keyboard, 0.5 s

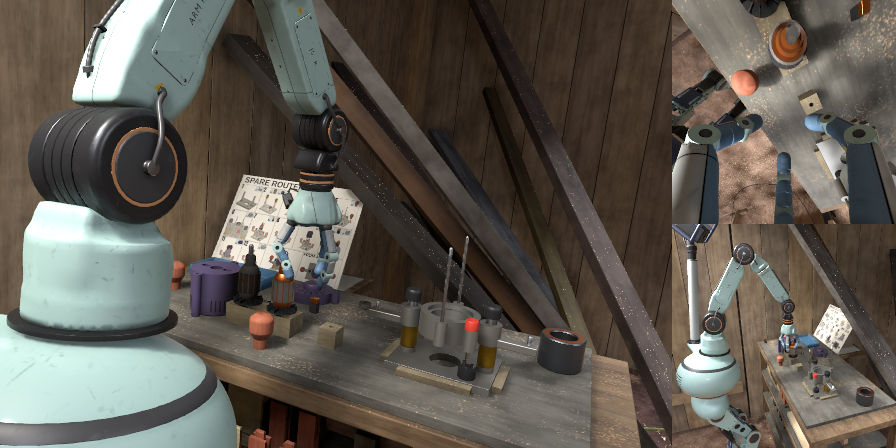R -23 257 899, 1 100 1, 99 -1 11, 55, tips 0 -36 146, 31 18 146, -31 18 147. Base. Camera 422, 2 18 98, 100 -9 0

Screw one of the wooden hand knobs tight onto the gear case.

> a72 f43 s3 q25
